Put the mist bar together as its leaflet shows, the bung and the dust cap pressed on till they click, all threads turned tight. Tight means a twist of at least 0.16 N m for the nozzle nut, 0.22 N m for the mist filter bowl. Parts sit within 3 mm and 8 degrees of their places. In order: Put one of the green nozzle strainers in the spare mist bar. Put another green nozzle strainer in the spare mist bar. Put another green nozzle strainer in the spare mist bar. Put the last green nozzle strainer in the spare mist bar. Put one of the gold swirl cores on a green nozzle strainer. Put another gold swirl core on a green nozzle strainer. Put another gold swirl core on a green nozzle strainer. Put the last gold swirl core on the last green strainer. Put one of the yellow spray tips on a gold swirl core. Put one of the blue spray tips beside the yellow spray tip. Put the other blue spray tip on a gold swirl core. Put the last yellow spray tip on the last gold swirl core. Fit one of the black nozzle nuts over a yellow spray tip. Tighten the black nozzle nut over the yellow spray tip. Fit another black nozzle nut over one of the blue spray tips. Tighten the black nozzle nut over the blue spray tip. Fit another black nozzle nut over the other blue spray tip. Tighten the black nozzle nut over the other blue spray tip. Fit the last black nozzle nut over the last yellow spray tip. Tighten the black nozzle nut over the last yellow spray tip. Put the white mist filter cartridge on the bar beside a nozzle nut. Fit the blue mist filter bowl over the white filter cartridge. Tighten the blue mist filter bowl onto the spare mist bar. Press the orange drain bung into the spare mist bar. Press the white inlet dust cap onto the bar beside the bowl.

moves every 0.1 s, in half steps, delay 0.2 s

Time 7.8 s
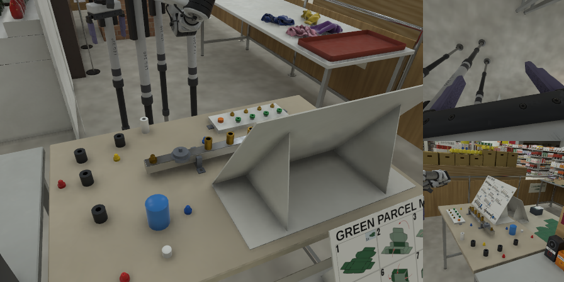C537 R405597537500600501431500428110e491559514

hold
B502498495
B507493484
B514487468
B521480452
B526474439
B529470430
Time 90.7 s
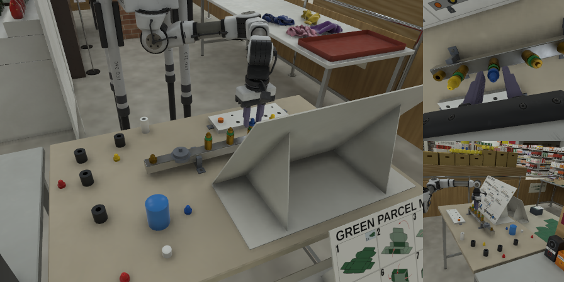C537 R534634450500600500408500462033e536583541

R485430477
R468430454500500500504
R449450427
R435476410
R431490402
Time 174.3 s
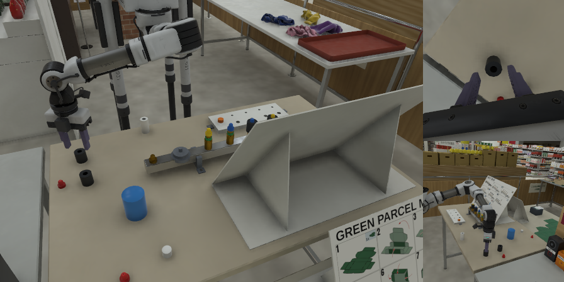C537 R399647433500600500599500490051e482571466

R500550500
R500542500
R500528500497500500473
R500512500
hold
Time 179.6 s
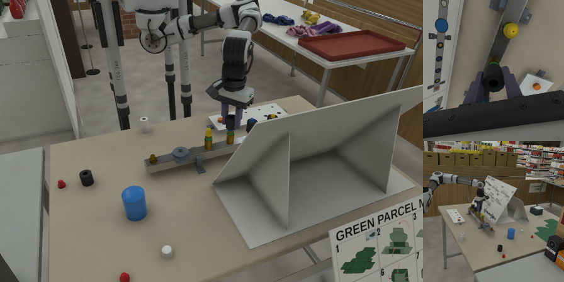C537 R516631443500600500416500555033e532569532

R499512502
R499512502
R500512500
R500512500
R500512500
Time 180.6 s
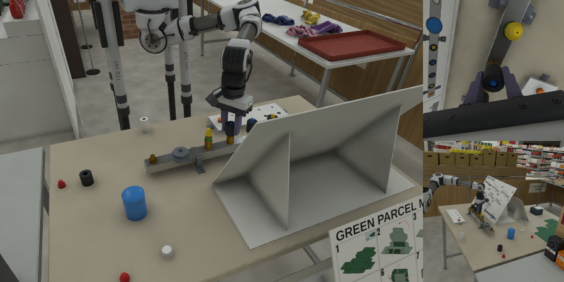C537 R516637443500600500416500555033e533571532

hold
R500502500500544500500e506518502
R500502500500590500500
R500502500500616500500
R500502500500620500500
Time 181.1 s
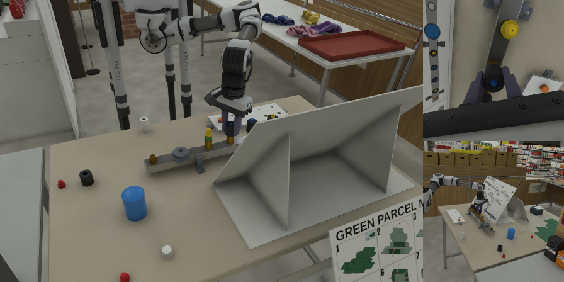C537 R516637443500600500435500576033e533574532

R500502500500620500500
R500502500500618500500
R500502500500618500500
R500502500500618500500e504524498
R500502500501618498500
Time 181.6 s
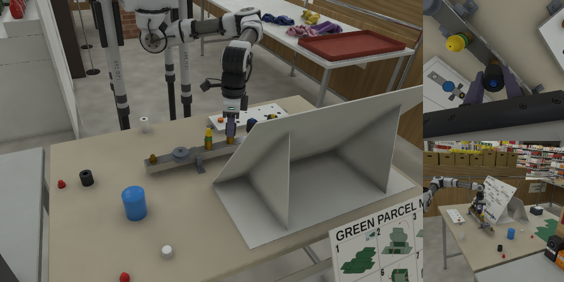C537 R516637443500600499531501595033e534579532

R500502500501618498500
R500502500501618498500
R500502500501620498500
R500502500501620498500e503520497
R500502500501618498500
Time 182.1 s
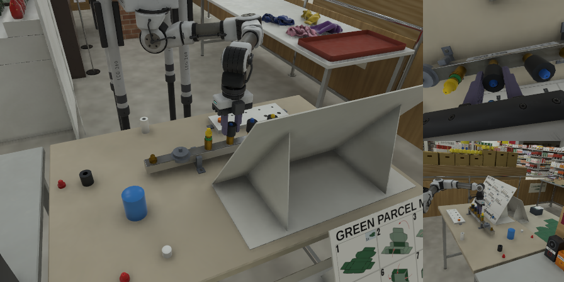C537 R516637443499600499597501523033e535584532

R498502499501618498500
R498502499501618498500
R498502499501618498500
R498502499500618497500
R498502499500620497500
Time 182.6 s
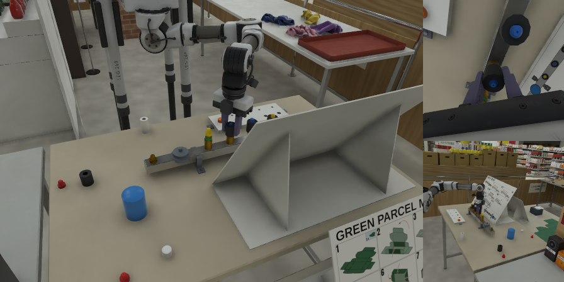C537 R516637443499600500570501429033e536587532

R498502499500620497500e501516498
R498502499500618497500
R498502499500618497500
R498502499500620497500
R498502499500620497500
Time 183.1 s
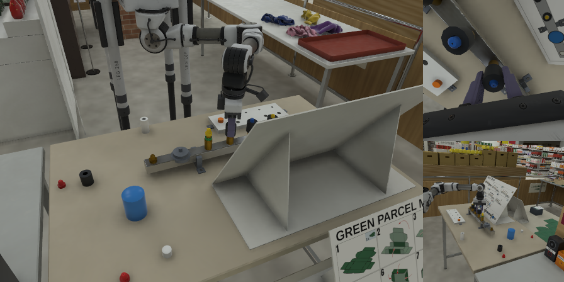C537 R516637443499600500476500403033e536590531

R498502499498618499500
R498502499498618499500
R498502499498618499500e500510497
R498502499498612499511
R498502499498572499500
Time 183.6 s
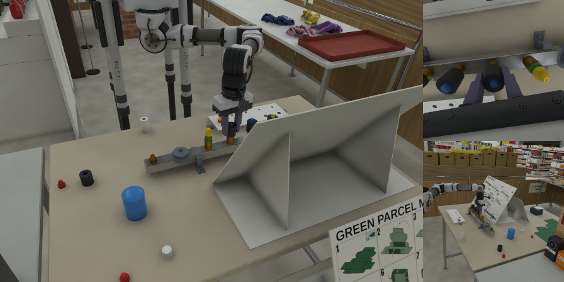C537 R516637443499600500404500471033e536592531

R498502499498522499500
R500502500498460499500
R502500501500414500500
R502500501500388500500
R500500500500382500500e500498500
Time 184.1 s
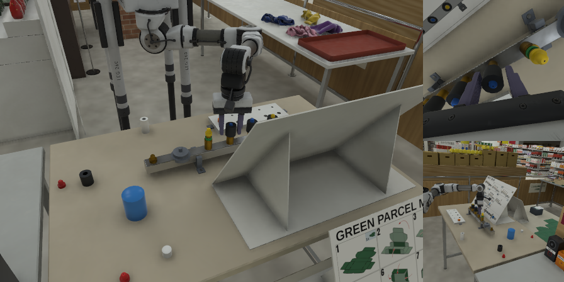C537 R516638443500600500403500474044e536592531

R500500500498380499500
R500500500497380500500
R500500500499382502500
R500500500499382502500
R500500500500382500500
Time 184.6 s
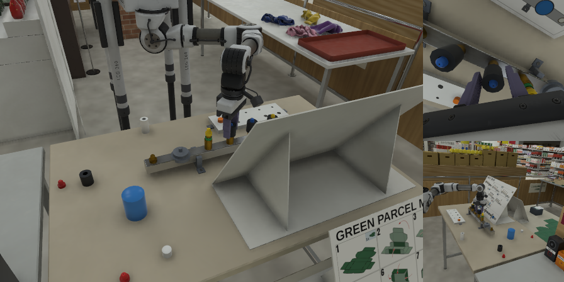C537 R516638443500600500472500404044e536591531

R500500500500380500500
R500498500500380500500
R500500500500382500500
R500500500500382500500e500496503
R500500500497382500500
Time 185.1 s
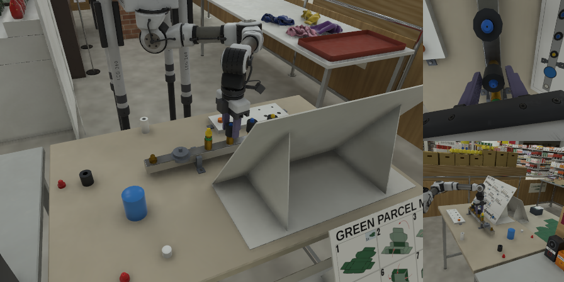C537 R516637443500600500568500427044e536587531

R500500500497382500500
R500500500500382500500
R500500500500380500500
R500500500500380500500
R500500500500382500500
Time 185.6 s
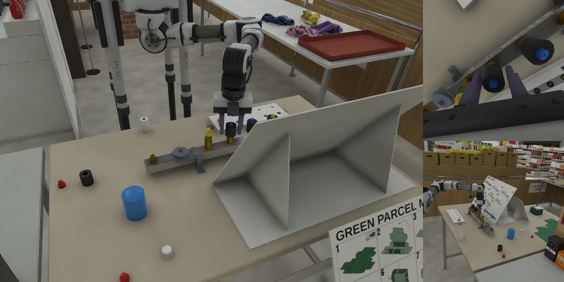C537 R516637443500600500598500520044e535585532

R500500500500382500500
R500500500498382499500
R500500500498382499500
R500498500498382499500
R500500500499380502500e497486500
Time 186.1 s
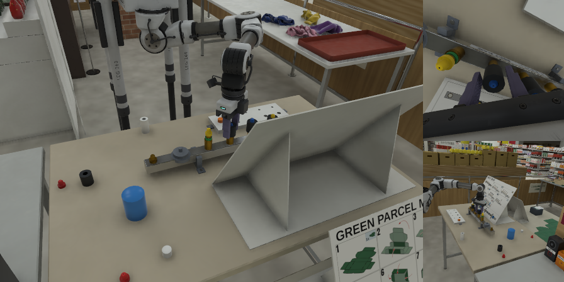C537 R516638443500600500533500594044e535580532

R500500500499380502500
R500500500500380500500
R500500500500382500500
R500500500500390500500
R502500501500428500500
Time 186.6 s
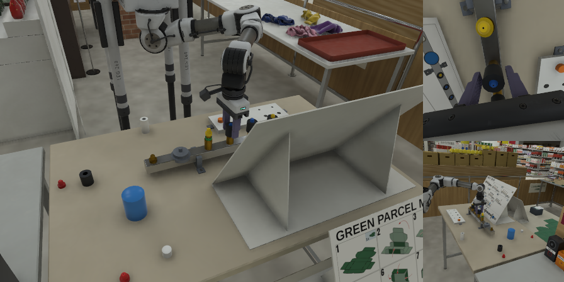C537 R516638443500600500429500570044e534575532

R500500500500470500500
R500500500500494500500
R500500500500500500481
hold
hold
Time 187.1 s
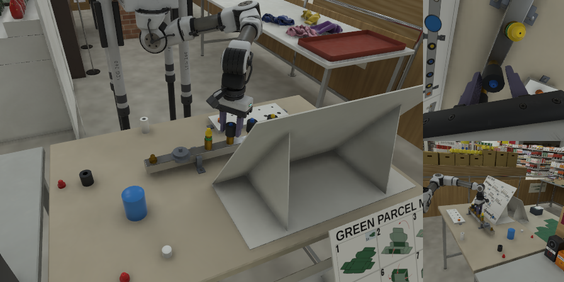C537 R516637443500600500415500553044e533573532

hold
hold
hold
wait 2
R500500500500546500500e504516501
R500500500500592500500
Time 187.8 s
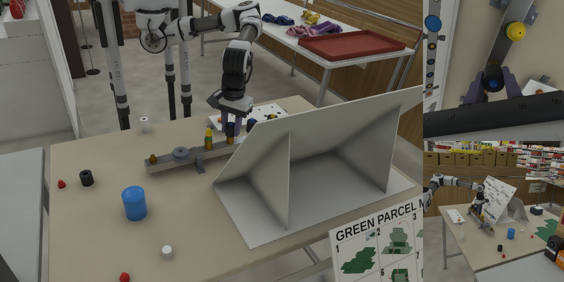C537 R516637443500600500415500553033e533573532

R500500500500616500500
R500500500500618500500
R500500500500618500500
R498500499500618500500
R500500500501618498500e504524498
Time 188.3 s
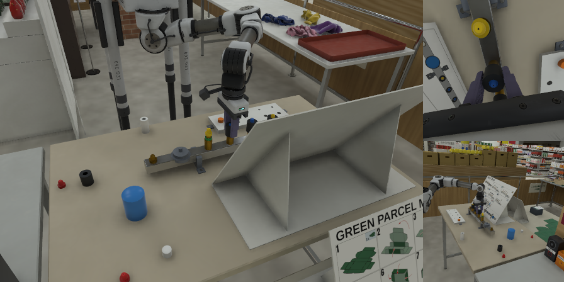C537 R516638443500600500479500598033e534578532

R500500500501620498500
R500500500501620498500
R500500500501620498500
R500500500501618498500
R500500500501618498500
